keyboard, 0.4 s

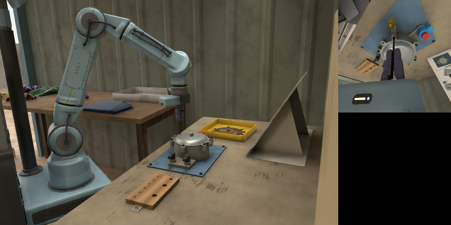R 30 265 985, -1 100 2, 84 0 55, 3. Base. Camera 405, -1 24 97, 100 4 0

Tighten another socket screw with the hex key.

> a2 s1 e24 x3
